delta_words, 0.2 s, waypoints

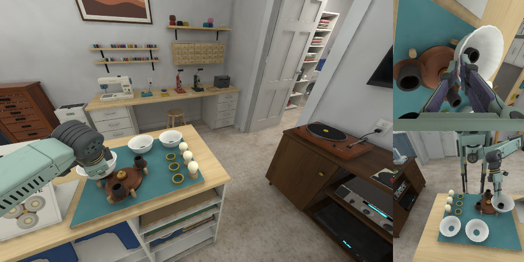R -356 390 334, -36 86 36, -58 -51 64, 7. Base. Camera 529, 0 54 84, 100 0 0

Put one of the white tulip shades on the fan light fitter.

R down 16 tipaway 0 close 7 B500499500
